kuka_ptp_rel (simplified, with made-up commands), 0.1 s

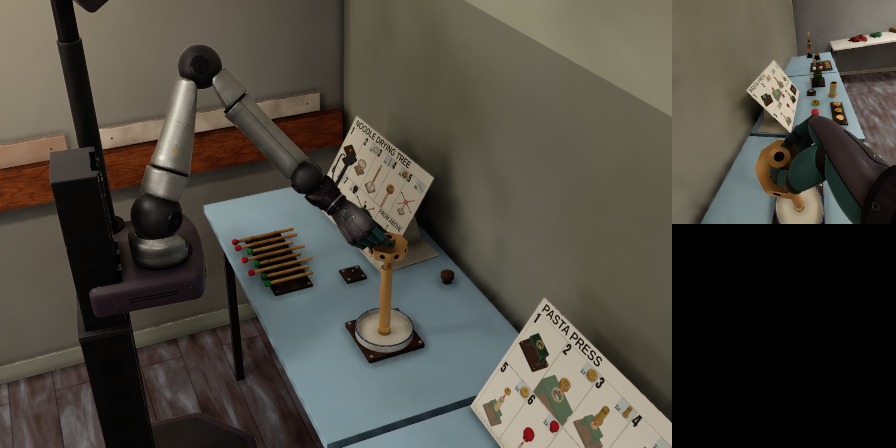R joints -43 35 -55 119 77 -13 29, 574 -128 1070, 73 -1 -68, 0 -100 1, 18, tips 16 24 124, 15 68 125, 6 45 62, -10 43 56, -22 42 51. Torso joints 741. Base. Camera 14 -1545 2115, 24 80 -55, 96 -30 0

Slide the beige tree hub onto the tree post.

PTP_REL {A1 1.00, A2 0.16, A3 1.21, A4 0.02, A5 -1.66, A6 -0.61, A7 1.71}
GRIP(2.3)
